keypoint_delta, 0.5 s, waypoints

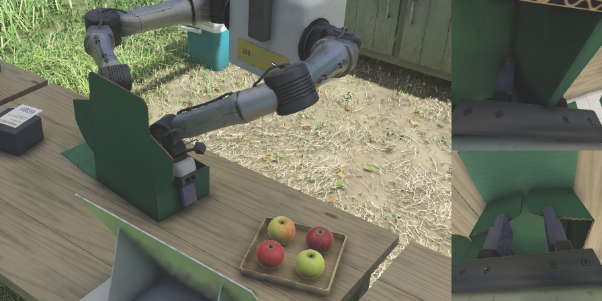R -270 954 1561, -1 100 0, 71 1 70, 45. L -89 1011 1376, 23 94 -25, 66 -34 -67, 31. Base. Camera 1846, 1 54 84, 100 -1 0

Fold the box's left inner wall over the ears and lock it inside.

R494481511492502509516499495 L523486480438530564467498534 B500500500
